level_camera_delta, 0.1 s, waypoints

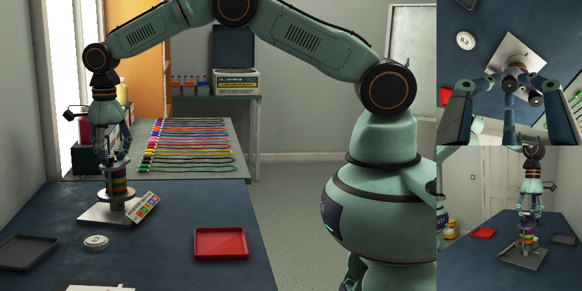R -280 345 1159, 0 100 1, 13 -1 99, 36, tips 0 -26 147, 22 13 147, -23 13 147. Base. Camera 516, 0 26 96, 100 0 0

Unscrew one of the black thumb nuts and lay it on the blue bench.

R499500500500580500501t500500500i500500500m501500499 B501500500
